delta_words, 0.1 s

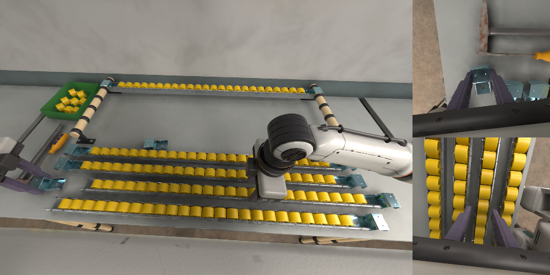R 136 472 153, 1 100 0, -9 0 -100, 47. L -524 500 178, 0 100 -1, -10 1 99, 40. Base. Head 3 54. Camera 525, 0 81 58, 100 0 0

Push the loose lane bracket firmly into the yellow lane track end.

R left 3 down 23 near 1 ccw 2 L up 1 close 10 B500500500 E501500
